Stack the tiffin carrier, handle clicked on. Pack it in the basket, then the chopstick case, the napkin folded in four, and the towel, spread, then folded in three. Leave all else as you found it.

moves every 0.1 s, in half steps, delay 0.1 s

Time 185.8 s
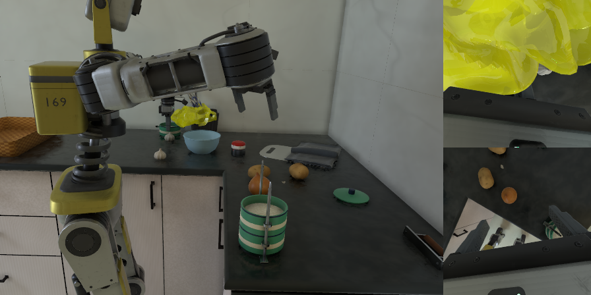C517 R528546474527593526568500427110e511504391 L435608657500600500500500400004e407524597

R536502377491500508500e458516415 L498450501
R524502375491500508500 L486426500499500498500
R516500373489502509500 L470410498
R506502376489502509500 L471394493500502500500e443506487
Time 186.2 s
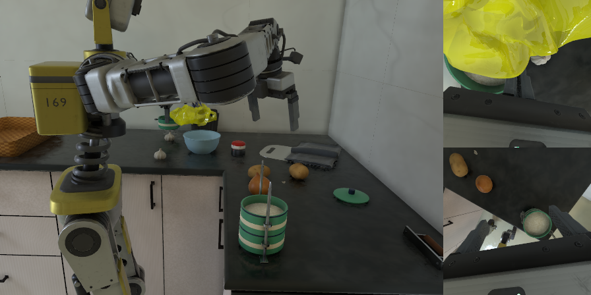C517 R535546447521596520568500427110e501508372 L433596657500600499500499400004e401524596

R498504383489500509500 L481384486501504502500
R501508405489500509500 L499380477501506502500
R507508432491500508500 L515382468500508500500
R507504467494500506500 L528390455500510500500
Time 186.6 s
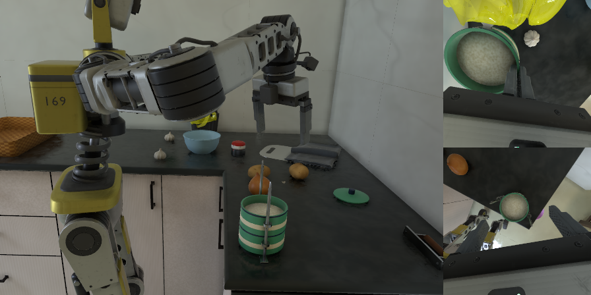C517 R536547424514598513568500427110e490512359 L430570653500600500497500400004e391525594

R502502489 L537400441500512500500
L550422423500514500500
L561446408498514501500
L566470398498514501500
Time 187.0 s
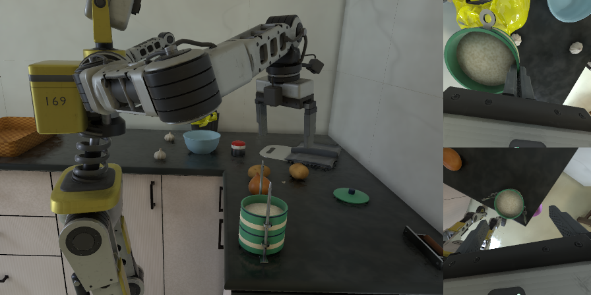C517 R536547421512599512568500427110e489512358 L438551639500600500489500401004e390524593

L568486394499514498500
L567496392499514498500
L568500389497514499500
L569500388497514499500
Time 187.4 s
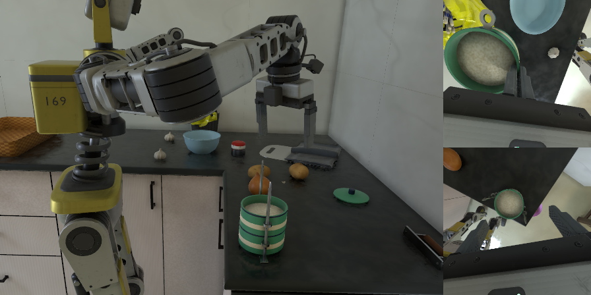C517 R536547422512599511568500427110e489512358 L452548617500600501479501402004e390524593

L571500390497514499500
L568500389497514499500
L569500391498514501500
L576502394498514501500
